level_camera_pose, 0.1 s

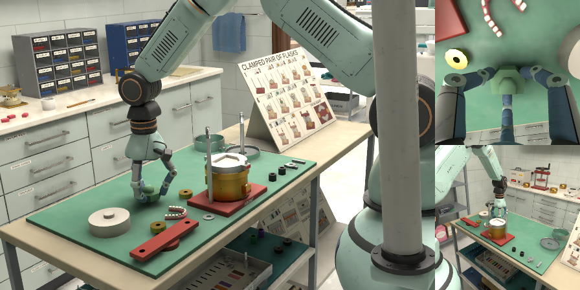R -179 458 1021, -1 100 0, -99 -1 -16, 45, tips 0 -30 146, 27 15 146, -27 15 146. Base. Camera 499, -1 32 95, 100 4 0
R455614505499600500401499484045t500500500i500500500m500500500 B500500500

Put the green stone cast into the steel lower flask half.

R461605505499600500402499481031t500512496i485492494m515492494
